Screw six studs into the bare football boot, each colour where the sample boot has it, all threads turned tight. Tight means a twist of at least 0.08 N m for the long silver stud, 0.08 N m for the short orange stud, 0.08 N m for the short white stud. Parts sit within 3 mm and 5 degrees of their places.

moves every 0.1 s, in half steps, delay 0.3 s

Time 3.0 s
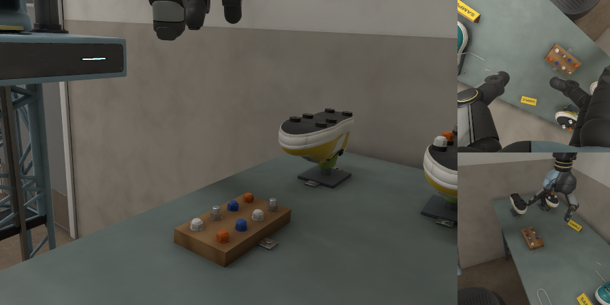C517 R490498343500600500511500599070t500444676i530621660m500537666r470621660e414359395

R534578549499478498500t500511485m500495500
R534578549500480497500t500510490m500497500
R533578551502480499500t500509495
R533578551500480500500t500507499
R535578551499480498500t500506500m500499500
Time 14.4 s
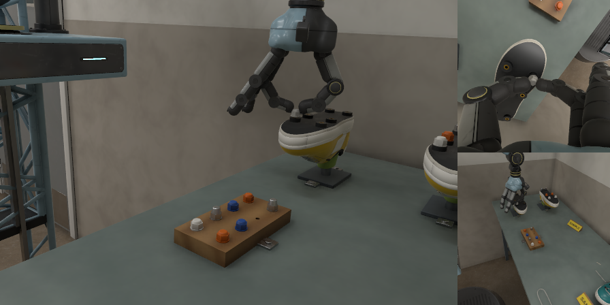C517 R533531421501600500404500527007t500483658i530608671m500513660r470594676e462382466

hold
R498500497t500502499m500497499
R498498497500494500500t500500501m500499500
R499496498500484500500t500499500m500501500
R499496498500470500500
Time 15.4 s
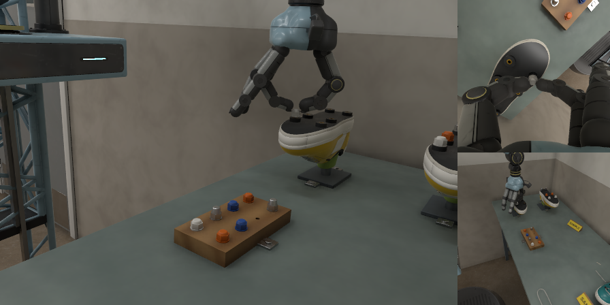C517 R533530420500600500400500496010t500481658i530608671m500514660r470594676e461380463

R500498500500400500500i500513490r500519488
R500498500500402500500r500516489
R500498500500402500500i500509492r500512491
R500500500500402500500i500505496
R500500500500400500500i500505495r500503497e499494463
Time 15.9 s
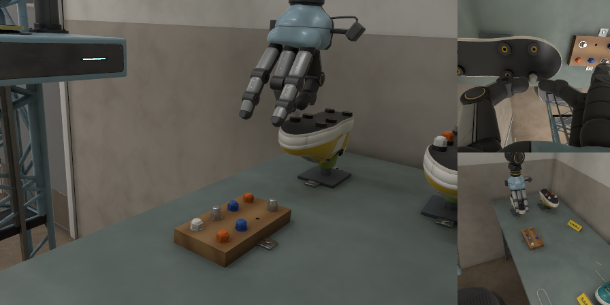C517 R533530420500600500444500417015t500480658i530614666m500518660r470615664e460376450

R500500500500400500500
R498500501500402500500r500501499
R499500498500402500500i500505496
R499500498500402500500i500505496
R500500500500402500500
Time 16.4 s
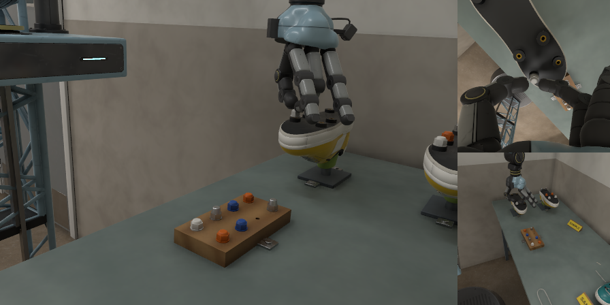C517 R533530421500600499533499406015t500479658i530620661m500518660r470624657e459373439

R500500500500400500500
R500498500500400500500
R499498498500402500500
R499500498500402500500
R499500498500402500500
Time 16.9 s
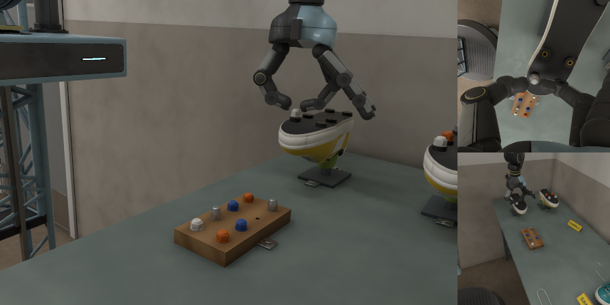C517 R533530421500600499598500479015t500480658i530625657m500518660r470624657e458372426

R500500500500402500500
R500500500500400500500
R500500500500400500500
R499500498500402500500e500504464
R499500498500402500500
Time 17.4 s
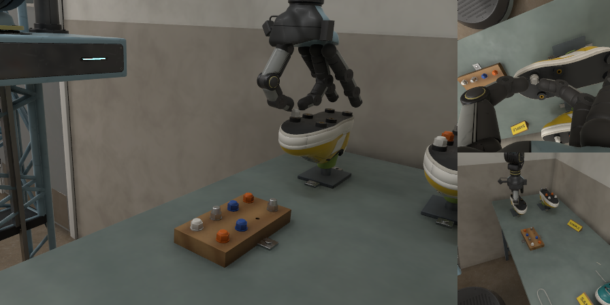C517 R533530421501600500581500558015t500480658i530625657m500518660r470624657e458372418

R500500500500402500500
R502502499500402500500
R502502499500400500500
R500502500500400500500
R500504500500400500500
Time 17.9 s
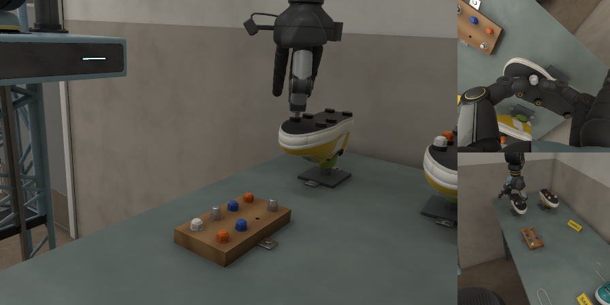C517 R533530420500600500502500600015t500480658i530625657m500518660r470624657e458374407

R500504500500398500500
R500504500500398500500
R500504500500400500500
R499504498500424500500e501514469
R500502500502464499500
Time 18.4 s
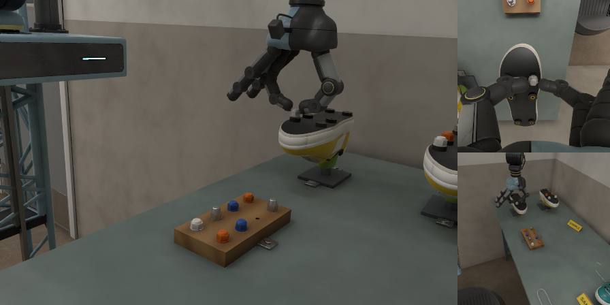C517 R533531420500600500420500560015t500480658i530625657m500518660r470624657e458377394

hold
R500500500500500500500
hold
R500500500t500504500m500496500
R498498501500502500500t500505500m500495500
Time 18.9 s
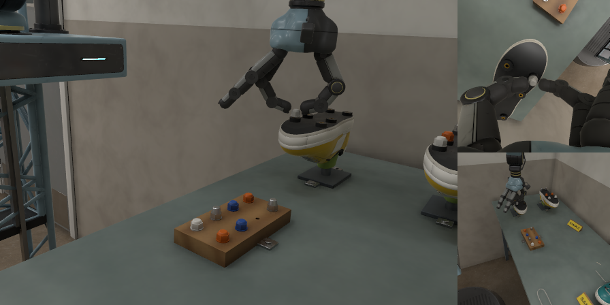C517 R533532420500600500402500519015t500480658i530625657m500518660r470624657e458380387

R500498500500510500500t500505500m500495500
R500500500500520500500t500501500m500495500
R500500500500542500500t500500499m500499499
R498502501500574500500t500501498i500498501m500496497r500497503
R500502500500594500500t500502498i500495504m500495497r500494505
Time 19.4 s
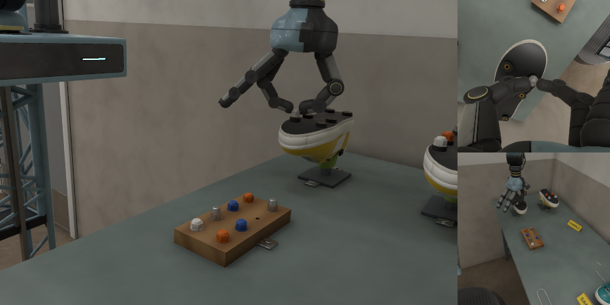C517 R533531420500600500403500524008t500483658i530625657m500514660r470624657e459380388

R500500500500600500500t500503498i500493506r500493506
R500500500500600500500t500504498i500492506m500494497r500492506
R500500500500600500500i500492506m500493497r500492506
R499500498500598500500i500492506r500492506
R499500498501598502500i500492505r500492505
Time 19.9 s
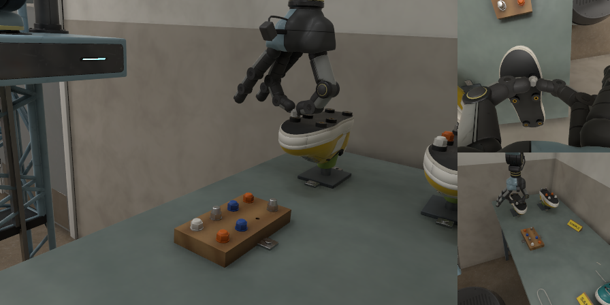C517 R533532421500600500445500584008t500482658i530619661m500514660r470619662e458377397

R499500498501600502500i500492505r500492505
R499500498500600500500i500492505r500492505
R499500498500600500500i500492505r500492505
R498500497501600502500i500492505r500492504
R498500497501598502500i500494503r500494503
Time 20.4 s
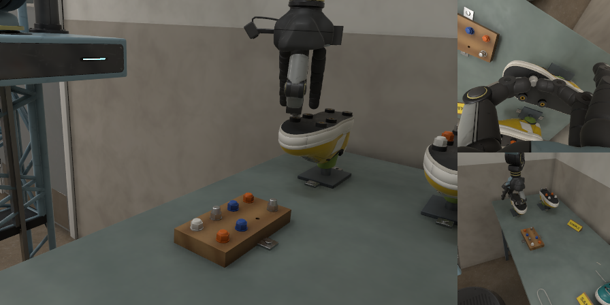C517 R533531421500600500534500594008t500483658i530607670m500514660r470607670e459374409

R498500497498598501500m500492496r500495502
R496500498498600501500t500503499r500496502
R496500498501600502500i500497501
R496500498501600502500
R496502498500600500500
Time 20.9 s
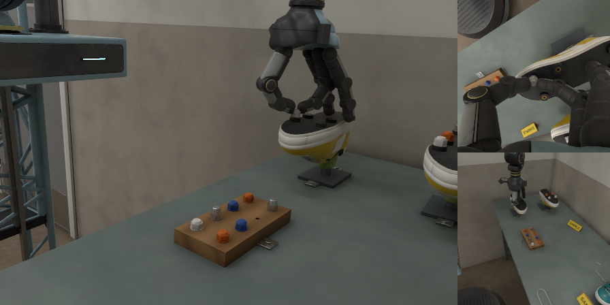C517 R533531421500600500596500529008t500483657i530597675m500514660r470597675e459373420

R497502500500600500500
R497502500500600500500
R497502500501598502500e503504549
R497502500501598502500
R497502500500600500500
